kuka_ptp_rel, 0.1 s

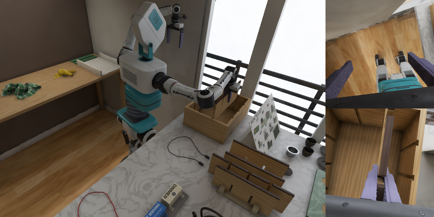R joints 26 100 -14 107 101 -80 5, 419 -477 203, 32 5 -95, 17 -98 1, 10. L joints 149 12 -121 65 147 -105 44, 429 96 434, 0 0 -100, 0 -100 0, 128. Torso joints 398. Base. Camera -735 -1066 982, 55 60 -59, 75 -66 4

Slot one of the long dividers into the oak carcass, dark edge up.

R: PTP_REL {A1 0.41, A2 0.26, A3 -2.01, A4 0.37, A5 -0.25, A6 1.61, A7 -0.07}
R: GRIP(0.0)
L: PTP_REL {A1 -0.03, A2 -0.05, A3 0.00, A4 -0.07, A5 0.00, A6 -0.02, A7 -0.01}
